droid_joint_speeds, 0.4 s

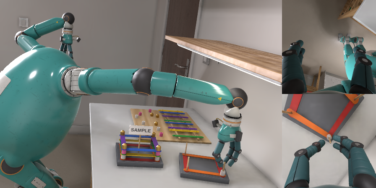R joints 111 107 -103 46 121 -83 -37, 402 -740 76, 8 4 -100, 100 -5 8, 20, tips 0 -19 145, 12 18 147, -12 18 146. L joints 140 127 -69 130 -52 116 -48, 264 390 236, 0 -1 -100, 0 -100 1, 126, tips 0 75 145, 12 -74 147, -12 -74 147. Torso joints 353. Base. Camera -433 -1338 537, 58 78 -25, 82 -57 11

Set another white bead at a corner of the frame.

[0.21, 0.32, 0.31, 0.89, -0.42, -0.12, 0.68, 0.84, 0.000, 0.000, 0.000, 0.000, 0.000, 0.000, 0.000, 0.000, 0.000, 0.00, 0.00, 0.00, 0.00, 0.00, 0.00, 0.00, 0.00, 0.000, 0.000, 0.000, 0.000, 0.000, 0.000, 0.000, 0.000, 0.000, 0.000, 0.000, 0.000, 0.000]
